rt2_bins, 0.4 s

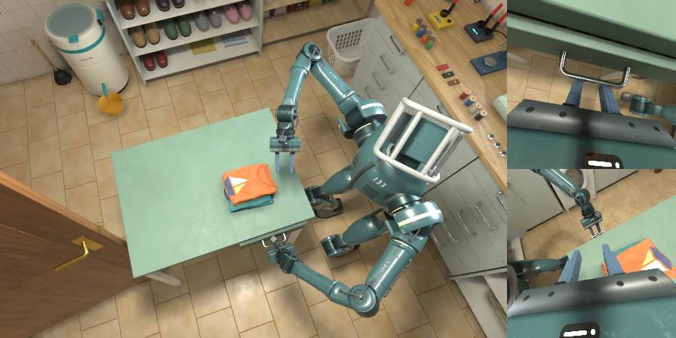R 401 -114 1051, 22 72 -66, 96 -28 2, 40. L 483 102 722, 2 -50 -87, -100 -5 0, 30. Base. Camera 658 326 2184, -12 -38 -92, -96 29 0

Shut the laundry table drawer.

0 128 128 128 128 128 128 162 129 121 128 128 128 128 186 128 128 128
